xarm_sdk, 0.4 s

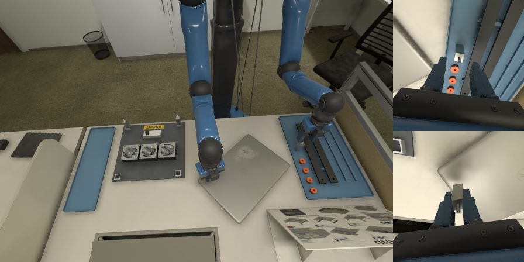R 615 -288 861, 0 0 -100, -15 99 0, 19. L 546 162 860, 2 0 -100, 18 98 0, 44. Base. Camera 885 -361 1598, -56 8 -83, 22 97 -6
right.set_servo_cartesian([614.7, -288.4, 860.8, 179.8, -0.2, -171.1])
right.set_gripper_position(171)
left.set_servo_cartesian([546.3, 161.5, 860.1, 179.8, 1.2, 169.7])
left.set_gripper_position(397)
base.move(0.0, 0.0, 0.0)

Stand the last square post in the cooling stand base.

right.set_servo_cartesian([631.7, -354.1, 861.4, 180.0, 0.2, -168.7])
right.set_gripper_position(3)
left.set_servo_cartesian([546.2, 161.7, 860.1, 179.8, 1.2, 169.7])
base.move(-0.1, -0.1, 0.0)
